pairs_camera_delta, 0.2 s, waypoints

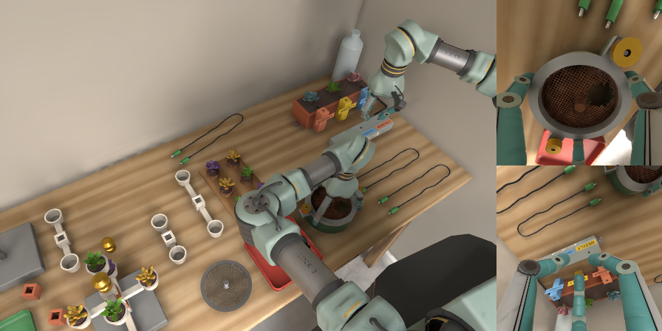R 361 -153 1038, -4 60 80, -93 -32 19, 34, tips 0 -25 147, 21 12 146, -21 12 146. L 234 105 1016, -4 60 80, 99 12 -5, 139, tips 0 79 147, 66 -40 147, -65 -40 147. Base. Camera 918, 3 -60 -80

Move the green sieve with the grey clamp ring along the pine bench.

R: position x=+0 y=+0 z=+0 rotation rx=+0.3 ry=-0.3 rz=-0.4 grip=-1 thumb thumb_x=+0 thumb_y=+0 thumb_z=+0 index index_x=+0 index_y=+0 index_z=+0 middle middle_x=+0 middle_y=+0 middle_z=+0 | L: position x=+0 y=+0 z=-1 rotation rx=+0.0 ry=+0.1 rz=-0.1 grip=+3 thumb thumb_x=+0 thumb_y=+3 thumb_z=+0 index index_x=+2 index_y=-2 index_z=+0 middle middle_x=-2 middle_y=-1 middle_z=+0 | base forward=+0 left=-1 turn_left=+0.0
